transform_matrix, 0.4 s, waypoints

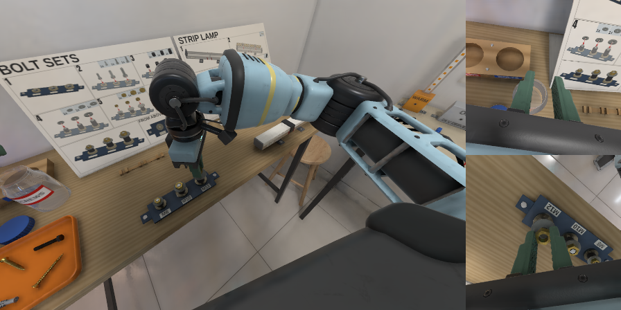R 481 -25 864, 0 0 -100, -92 39 0, 18. L 559 338 975, 74 12 -66, 17 -99 1, 25. Base. Head -20 48. Camera 225 -27 1184, 63 -23 -74, -34 -94 0
right matrix: -0.387 -0.922 -0.001 0.481 -0.922 0.387 0.002 -0.025 -0.001 0.002 -1.000 0.864; gripper: 0.018
left matrix: 0.653 0.171 0.738 0.559 0.117 -0.985 0.125 0.338 0.748 0.005 -0.663 0.975; gripper: 0.025
base: 0.000 0.000 0.000
head: -0.349 0.839

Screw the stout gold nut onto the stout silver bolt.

right matrix: -0.900 -0.437 0.000 0.480 -0.437 0.900 0.000 -0.024 0.000 0.000 -1.000 0.863; gripper: 0.015
left matrix: 0.653 0.171 0.738 0.560 0.117 -0.985 0.125 0.338 0.748 0.005 -0.663 0.975
